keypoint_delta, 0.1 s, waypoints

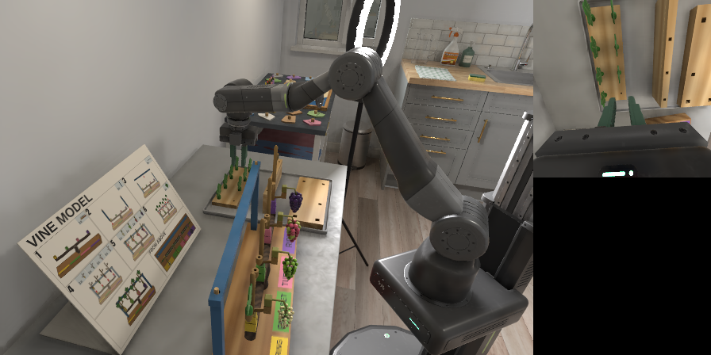R -67 541 1009, 0 100 0, 98 0 -21, 22. Base. Camera 692, 2 51 86, 100 -4 0

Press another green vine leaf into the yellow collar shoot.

R502547536500500501500501500 B500500500
